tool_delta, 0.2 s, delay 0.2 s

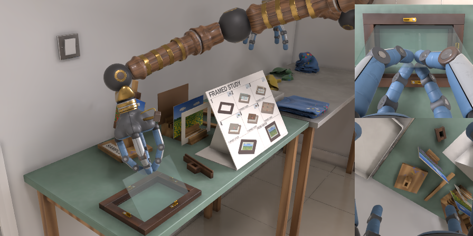R 413 302 1715, 0 100 0, -71 0 -70, 195, tips 0 -110 179, 109 0 179, 0 109 179, -109 0 179. L -86 537 948, 31 91 -27, 4 -29 -96, 9, tips 0 15 178, 14 1 177, -1 -14 179, -15 -1 178. Base. Camera 1433, 0 37 93, 100 0 0

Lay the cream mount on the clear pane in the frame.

R500500500t500500500m500500500 L480480520504496500547t500525501i526499502m502474500r475500501 B500500500
